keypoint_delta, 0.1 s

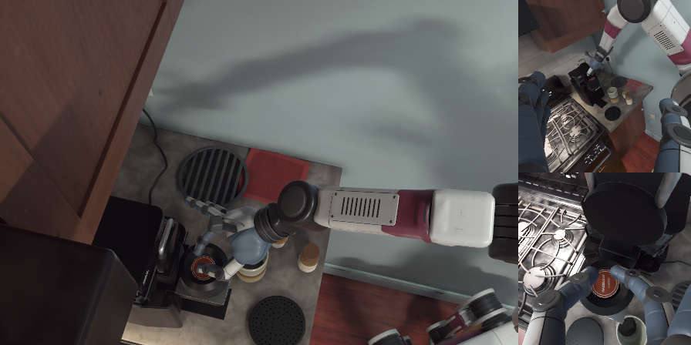R -83 954 283, -73 67 -15, -21 0 98, 13, tips 0 -16 146, 23 102 130, 0 14 148, -23 102 130. L 420 701 -94, -62 18 76, 76 36 54, 126, tips 0 76 145, 23 -74 147, 0 -74 147, -23 -74 147. Camera 1272, 1 90 43, 100 -2 0

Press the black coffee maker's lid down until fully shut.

R496449500494496504497496494t500502499i500500500m500498499r500500500 L500500500
